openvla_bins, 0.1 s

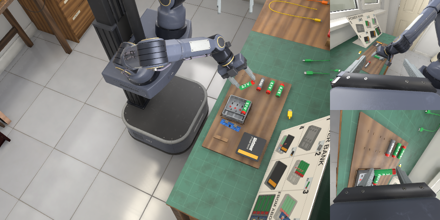R 334 -120 1386, 66 59 47, 74 -39 -54, 64. L 275 -391 1305, -4 100 -8, -99 -3 14, 110. Base. Camera 1270, -15 -49 -86

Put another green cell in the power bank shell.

125 134 124 152 151 145 125 128 128 128 128 128 128 255 128 128 128
